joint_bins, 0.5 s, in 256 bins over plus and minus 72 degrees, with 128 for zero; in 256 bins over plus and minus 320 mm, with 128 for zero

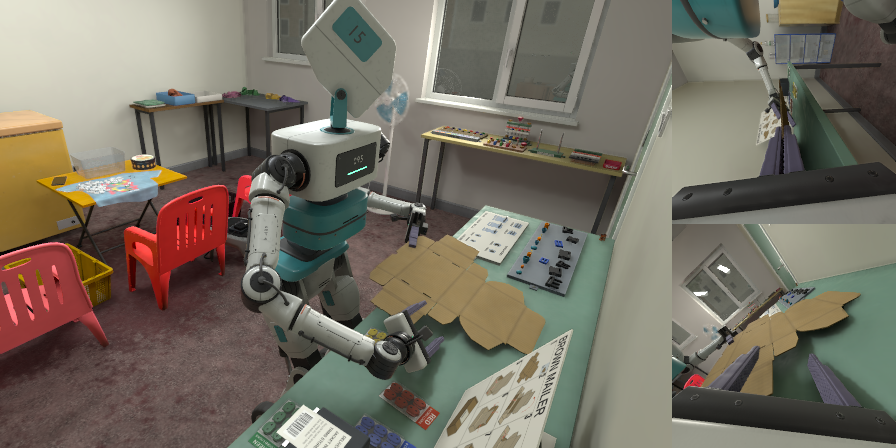R joints 42 45 -61 70 145 -66 123, 479 -111 837, -1 97 -24, 69 -16 -71, 90. L joints -38 17 25 117 115 -80 3, 273 179 868, 40 -92 -6, -12 1 -99, 3. Torso joints 340. Base. Camera 764 -951 1520, -52 73 -44, 80 60 5

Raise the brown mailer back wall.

129 127 128 128 127 128 128 178 128 128 129 129 128 128 129 0 128 128 128 128
